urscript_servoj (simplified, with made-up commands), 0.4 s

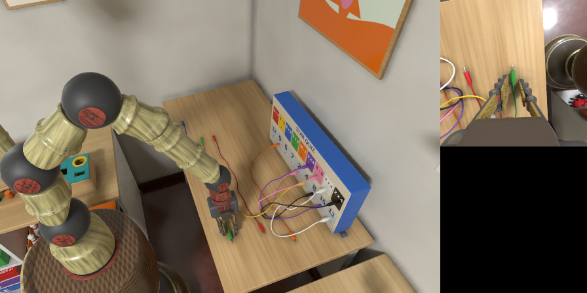R joints 13 5 37 109 -11 25 102, 465 -123 22, 4 -9 -99, -97 25 -6, 24. Torso joints 72. Camera 242 -584 989, 29 62 -72, 88 -48 -6
servoj([0.2276, 0.0841, 0.6542, 1.9083, -0.1950, 0.4408, 1.7748])
rq_move(209)
set_torso([0.072])

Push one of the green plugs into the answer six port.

servoj([0.2269, 0.0932, 0.6576, 1.9023, -0.1998, 0.4374, 1.7794])
rq_move(255)
